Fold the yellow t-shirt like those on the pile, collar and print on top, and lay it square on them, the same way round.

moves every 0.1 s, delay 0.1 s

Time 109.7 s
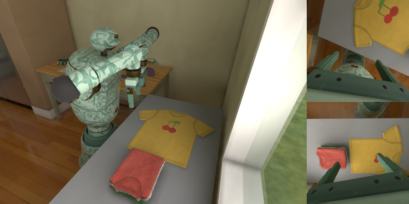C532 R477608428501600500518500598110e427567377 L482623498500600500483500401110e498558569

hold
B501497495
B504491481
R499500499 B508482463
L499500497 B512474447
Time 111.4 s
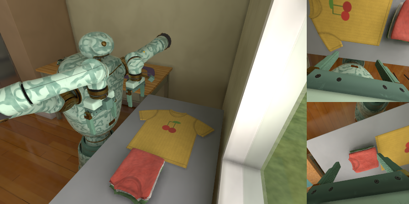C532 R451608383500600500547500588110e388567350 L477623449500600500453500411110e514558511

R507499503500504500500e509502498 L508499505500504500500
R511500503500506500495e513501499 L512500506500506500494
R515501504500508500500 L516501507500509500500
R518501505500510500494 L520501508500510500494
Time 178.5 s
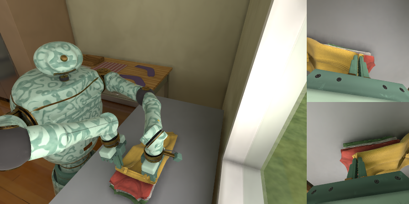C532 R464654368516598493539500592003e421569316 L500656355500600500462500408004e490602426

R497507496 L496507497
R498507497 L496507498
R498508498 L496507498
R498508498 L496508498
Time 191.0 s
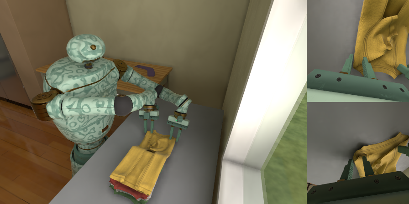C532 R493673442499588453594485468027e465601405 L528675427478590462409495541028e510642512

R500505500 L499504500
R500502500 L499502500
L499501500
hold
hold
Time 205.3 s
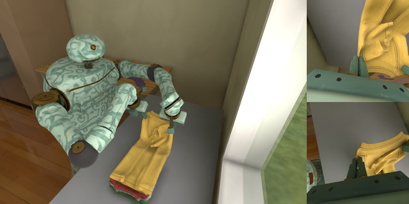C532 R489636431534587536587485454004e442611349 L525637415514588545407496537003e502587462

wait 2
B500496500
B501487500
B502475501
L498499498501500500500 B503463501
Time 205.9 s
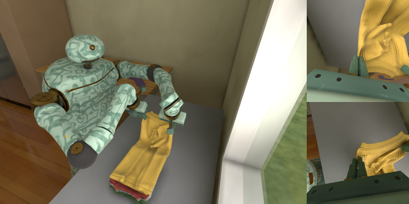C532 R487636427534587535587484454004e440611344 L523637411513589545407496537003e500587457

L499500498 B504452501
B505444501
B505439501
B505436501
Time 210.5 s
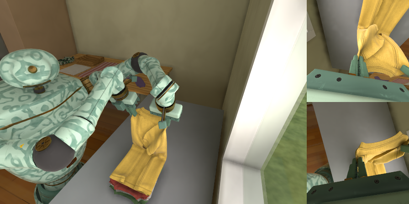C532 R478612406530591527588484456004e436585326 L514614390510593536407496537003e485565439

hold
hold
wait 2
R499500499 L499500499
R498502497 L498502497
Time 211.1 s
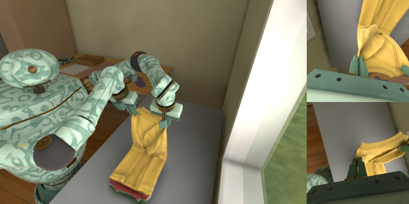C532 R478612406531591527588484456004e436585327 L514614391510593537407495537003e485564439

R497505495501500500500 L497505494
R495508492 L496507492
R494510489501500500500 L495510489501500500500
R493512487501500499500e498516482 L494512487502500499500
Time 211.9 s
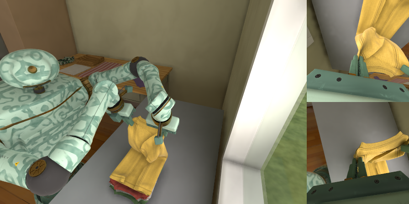C532 R474621398532589531588484455004e435594316 L511623382511591541407495537003e485567431

R493514486507500497500 L494513486506500497500
R493514487508500497500 L494513487507500497500
R494513488509500497500 L494513487508500496500
R494513488509500497500 L494513487509500496500
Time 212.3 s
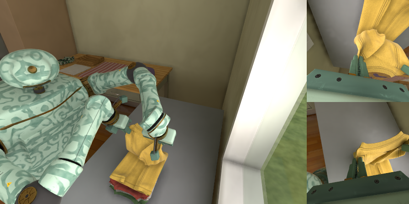C532 R472627391537583541587485453004e430607304 L508629376516585550407496536003e482571418

R493514487509500497500 L494513487509500496500
R493514487508500496500 L494513487509500496500
R494514487508500497500 L494514487508501496500
R494514487507500497500 L494514487507501497500
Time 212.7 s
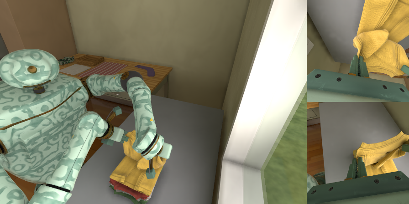C532 R469632386540577550586486451004e424616297 L506634371520578560407496536003e478574408

R494515487505500498500 L494514487505500497500
R493515487504500498500 L493514486504500498500
R493514487504500499500 L494514486503500498500
R493514487504500499500 L494514486503500498500e491525482
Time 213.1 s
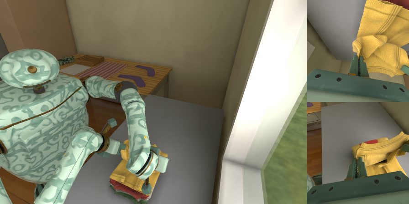C532 R467639380543571556586488450004e413628289 L503641364523572566407496536003e471583396

R494512488 L495512488502500499500e493523486
R496510491501500499500 L496510491502501499500e493519489
R497507494 L497507494e494511492
R498504497501500500500 L498504497
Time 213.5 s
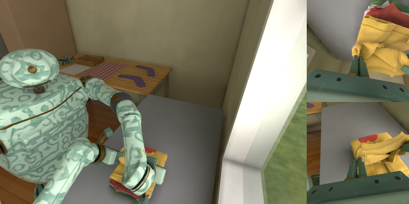C532 R465644376544569558586488450004e407632286 L501646360524569568407497536003e468591391

L499502499500500500500
hold
hold
hold
R499500500
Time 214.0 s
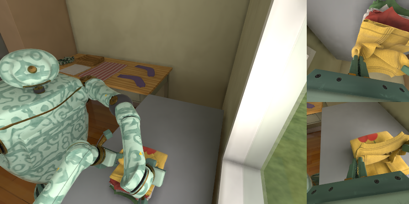C532 R465644375544568558586488450004e406632285 L501646360524569568407497536003e468592390

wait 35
R500499502 L500499502
R501499504500499499500 L501499505500499500500 B500498499
R502499508 L502499509 B501495497
R503500511500499500500 L503500512500499500500 B501493495
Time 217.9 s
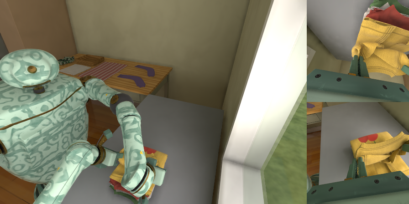C532 R465644376544568559586488450004e407633285 L501646361524570568407497536003e469590391

R504500513500499500500 L505499515500498500500 B501491493
R505499517500498500500 L506499519 B501489491
R505499520500498500500 L506499522500498500500 B502487490
R506500521500498500500 L507500524501498500500 B502486489
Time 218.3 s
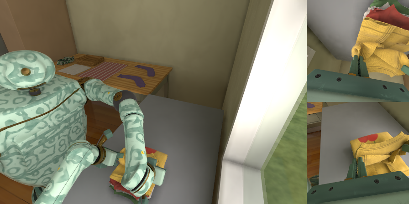C532 R465644376544568559586488450004e408632285 L501646361524570568407497536003e473587391

R507500523500498500500 L509499526500497500500 B502484489
R507499524500498500500 L509499527500497500500 B501484489
R507499524500498500500 L508499527500497500500 B501484489
R507499524500498500500e514502520 L508499528 B502484488
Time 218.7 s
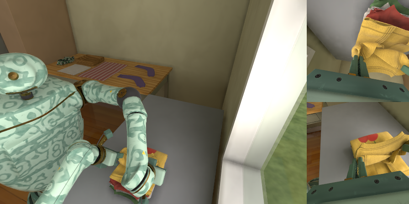C532 R465644376544569558586488450004e408632285 L502646361523569568407497535003e476584391

R507499524500497499500 L508499527500498500500 B502484488
R506500521 L508500524500498500500 B502486489
R506499519500498500500 L507499522500497500500e511500518 B501487490
R505499517 L506499519 B501489492
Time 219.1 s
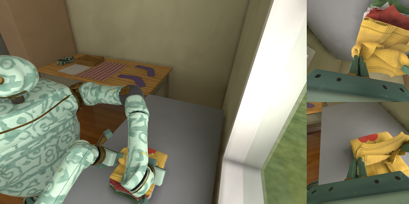C532 R465644376544568558586488450004e408632285 L502646361524569568407497536003e479581391

R504500515500499500500 L505500516 B501490493
R503500511 L503499512500499500500 B501493495
R502499507500499500500 L502499508 B501495496
R500499504 L501499504
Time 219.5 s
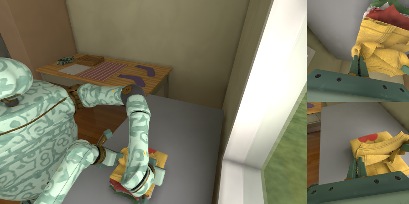C532 R465644376544568558586488450004e407632285 L501646361524569568407497536003e480581391

hold
hold
hold
hold
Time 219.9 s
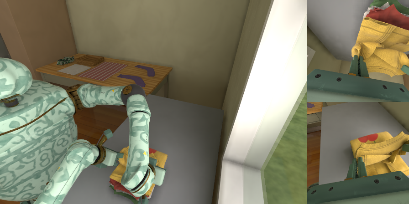C532 R465644376544569558586488450004e407632285 L502646361524570568407497536003e480581390

hold
R499501499501500500500 L499501499501500500500
R498502498502500499500 L498502498502500499500
R496505495503500498500 L496505495503500498500
R495506493504500498500 L495506493504500498500
R495508492505500498500 L495507491505500498500
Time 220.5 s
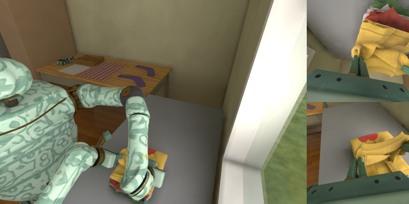C532 R464646375545566560586488450004e404636283 L501648359524567570407497535003e478582386

R495508492505500498500 L496508491505500498500
R495508491505500498500 L495508491505500498500
R495507491505500498500 L495507492505500498500
R495507491505500498500 L495507491505500498500
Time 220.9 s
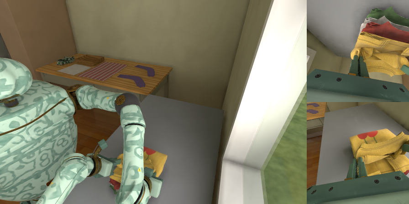C532 R462649371547560565585489449004e397642279 L499651355526561575406497535003e474586378

R495507491505500498500 L495507491505500498500
R495507492505500498500 L495507491505500498500
R495506492505500498500 L496506492504501498500
R496504494504500498500 L497504493503501498500
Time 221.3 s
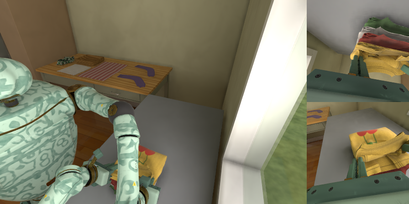C532 R461652367548554569585490448004e389647277 L497654352527554579406497535003e469591371

R498502496503500499500 L499502495e491502490
R499501499 L500501498501500499500
hold
hold
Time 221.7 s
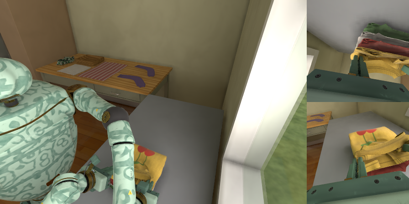C532 R460653366549551571585491448004e387649276 L497655350529552581406498535003e467591368

R499500500
hold
hold
hold
R499500500
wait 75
R499500500500500500509 L499500500500500500511
hold
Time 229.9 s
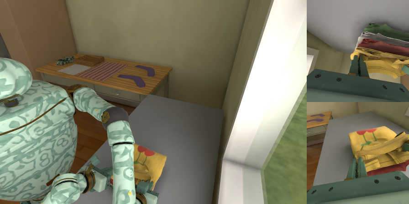C532 R460653365549551571585491448004e386649276 L497655350529552581406498535003e467591368

hold
R500499501 L500499501500500500497
hold
hold
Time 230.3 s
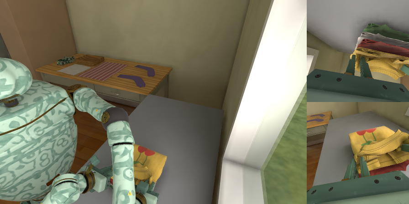C532 R460653365549551571585491448013e386649276 L497655350529552581406497535011e467591368

R500500500500500500504 L499500500499500500507
R500500500499500500500
R499500500498500501500 L498499500498500501504
R498499499496500502500 L498499499496500502500
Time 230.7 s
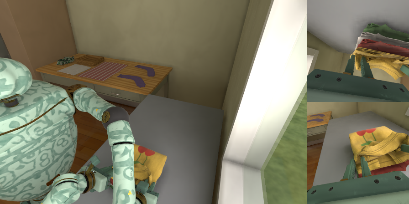C532 R460654365549551570585491448017e387648276 L497655350529552580406498535020e467591368

R498499496494500502500 L498499497494500502500
R497500493493500502500 L497500493494500502500
R496500490493500503503 L495500490494500503500
R494501487494500503500 L494501487494500503500
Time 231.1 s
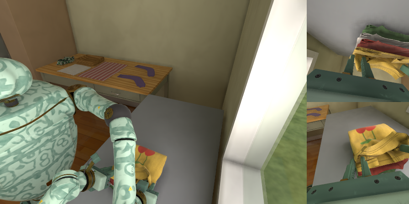C532 R459654363547558566585489448019e389644274 L495655348527559576407497535020e468590370

R493501486495500502500 L494501486495500502500
R493501484496500502497 L492501484495500502500
R493500483495500502500 L492500483495500502500
R492500483494500502500 L492500482495500502500
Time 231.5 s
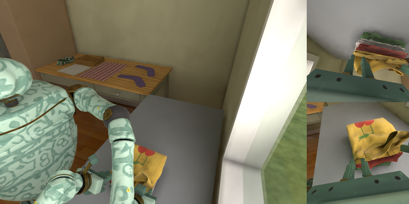C532 R456654357545564562585489449017e388640269 L493656342525566571407496536020e467591368

R492500483494500502500 L492500483494500502500
R492499483494499503500 L492499483493500503500
R493498483493500503500 L493498483493500503500
R493496485492500503503 L493497485492500503500
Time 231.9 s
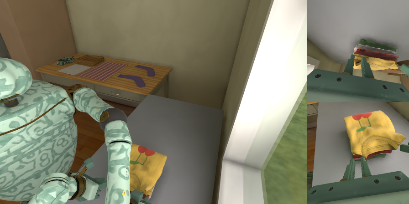C532 R453654350543571556586487450017e386635264 L490656334522572565407496536020e465592366

R494494486491500504500 L493494486491500503500
R495490488491500504500 L495489489491500504500
R496488491491500504500 L496487491492500504500
R497491495 L497491495494500502500
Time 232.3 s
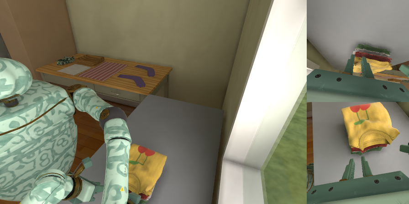C532 R451651344539579546586485452020e389626262 L487653329518581556407495536020e466589368

hold
hold
hold
hold
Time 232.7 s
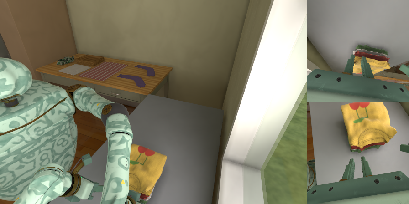C532 R450650343538581544587485452020e389624262 L487651328517583553407496536020e467588368

hold
R500499501
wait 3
R499497501500500500504 L500497500500500500504
R498493501500500501516 L501493500499500500517
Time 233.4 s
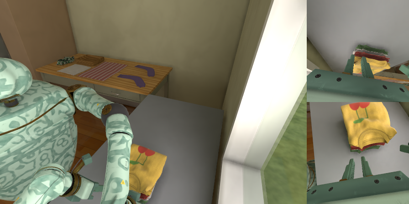C532 R450649344538581544587486452024e390624262 L487651328517583553407496536024e466588368

R496487502500499501500 L502486500498501500500
R495483503500499501515 L502481501497501499514
R495480505500499501500 L503478502497501499500
R495478506500499501514 L504478502498501499514
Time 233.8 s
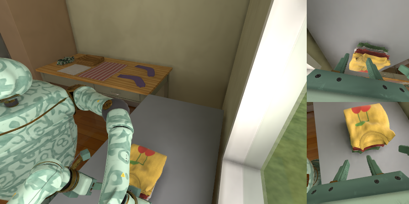C532 R449643345536582545587487453051e392620262 L488644328518585550407498538051e468583371

R495478507501499501500 L504478502499502498500
R496479507501499501514 L504478503499502497514
R497479508501499501500 L504478505500501497500
R498479509502499501514 L505478506501501497514
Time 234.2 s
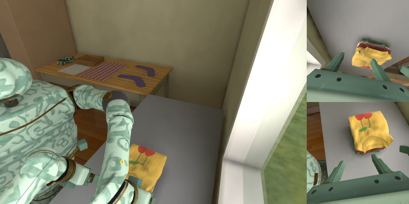C532 R447634347534582546588489454079e395615263 L490635329522585548408502540079e468576374

R498479511503499501500 L506479507501502497500
R499479511503499501512 L506480509501502497512
R500480513504498500500 L506480510502502496500
R500482512504498500504 L506482510502502496505
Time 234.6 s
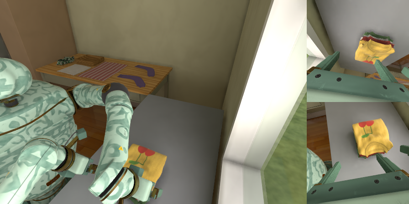C532 R447626352532580550589492456105e399611266 L493627333528583549410505542105e467571377

R500487509503499500500 L504487507502501497500
R500492506 L502492505
R500496503 L501496503501500499500
hold
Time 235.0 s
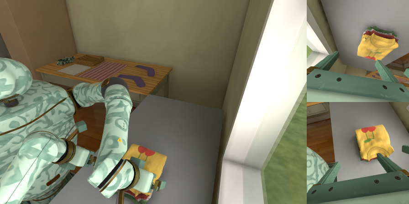C532 R447622355532579553590493456109e400610267 L494623335531581550410507544110e467568378

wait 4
R499500500
hold
hold
hold
L499500502499500501491
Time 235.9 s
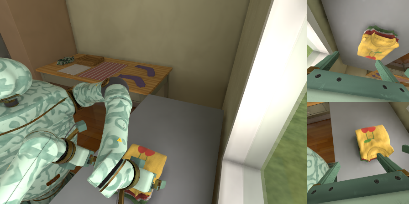C532 R447622355532579553590493456109e400610267 L494623335531581551410507544110e467568378

L498501503498500502466
L498504505496499503500
L497507507494499504471
L497510508493499506500
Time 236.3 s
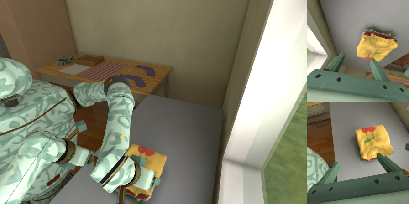C532 R447622354532579553590493456109e400610267 L494625336527584546410506542048e470568382

L497512509492499507477
L497515509491498506500
L498516508490498506485
L498518507491499506500
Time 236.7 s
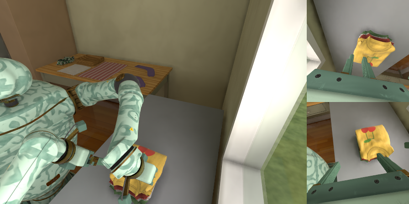C532 R447622355532579553590493456109e400610267 L493631340518592536408503540010e477571392

L498519507491500506490
L498521506491500506500
L499521505490499505500
L499523505490499505500e514524522
